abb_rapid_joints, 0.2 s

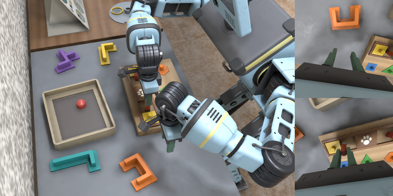R joints 140 1 -89 80 -76 93 -95, 493 71 91, 0 1 -100, -9 -100 -1, 19. L joints 136 54 -80 106 101 -105 50, 497 279 117, 1 -1 -100, -8 -100 1, 44. Torso joints 274. Base. Camera 757 838 1022, -21 -63 -75, -95 32 0
T_ROB_R: MoveAbsJ [139.9,0.8,-89.5,79.8,-75.6,92.8,-95.5], vmax, fine, tool0;
T_ROB_R: g_MoveTo 18.7;
T_ROB_L: MoveAbsJ [135.6,53.6,-79.9,106.1,101.4,-105.5,49.8], vmax, fine, tool0;
T_ROB_L: g_MoveTo 43.6;
Set_torso [274.3];
Set_base [0.0,0.0,0.0];

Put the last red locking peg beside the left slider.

T_ROB_R: MoveAbsJ [139.7,0.8,-89.5,79.8,-75.7,92.7,-95.5], vmax, fine, tool0;
T_ROB_R: g_MoveTo 12.7;
